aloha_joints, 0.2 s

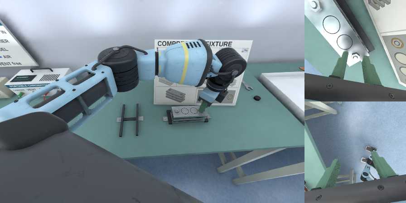R joints 119 85 -76 133 100 -101 -70, 343 -374 171, 1 0 -100, -87 -49 -1, 68. L joints 115 0 -89 65 -93 90 -44, 555 -43 79, 0 -1 -100, 95 -32 0, 31. Torso joints 395. Base. Head 25 50. Camera 189 32 474, 59 27 -76, 42 -91 0
[2.003, 0.007, -1.549, 1.141, -1.621, 1.565, -0.768, 0.28, 2.082, 1.486, -1.326, 2.326, 1.752, -1.763, -1.224, 0.62, 0.395, 0.000, 0.000, 0.000, 0.432, 0.869]

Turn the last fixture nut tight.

[2.037, 0.073, -1.527, 1.259, -1.597, 1.601, -0.717, 0.28, 2.082, 1.485, -1.325, 2.328, 1.752, -1.764, -1.221, 0.62, 0.395, 0.000, 0.000, 0.000, 0.430, 0.869]
